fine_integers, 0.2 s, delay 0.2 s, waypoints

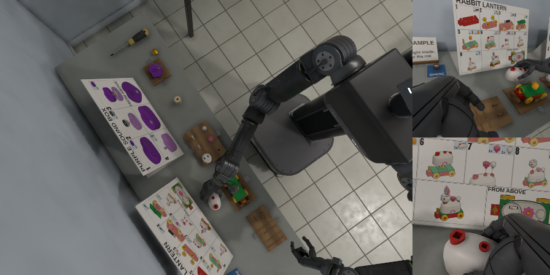R 616 -17 790, 15 55 -82, 97 -26 0, 46, tips 13 11 104, 17 69 105, 3 69 105, -11 68 102, -23 65 92. L 435 286 927, -24 -72 -65, -97 14 20, 21, tips 13 -16 105, 13 -63 106, 5 -36 62, -9 -34 55, -18 -33 50. Base. Camera 559 -168 2058, -5 -7 -100, -82 57 1
61592,-1709,79029,-21386,-16385,-6759,4597,1334,1067,10438,1721,6907,10505,299,6941,10497,-1057,6839,10194,-2317,6469,9195,43505,28576,92709,16096,-16917,5013,2109,1280,-1574,10466,1263,-6269,10551,530,-3617,6192,-877,-3416,5526,-1775,-3294,4966,0,0,0

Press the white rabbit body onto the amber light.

61450,-1640,81504,-21321,-16318,-6696,3188,1482,4076,9635,1689,5082,10202,333,5960,10311,-1023,6427,10137,-2310,6453,9196,43500,28530,92722,16100,-16919,5008,2114,1287,-1547,10467,1263,-6212,10548,529,-3615,6176,-880,-3415,5522,-1739,-3298,4964,-2,22,1
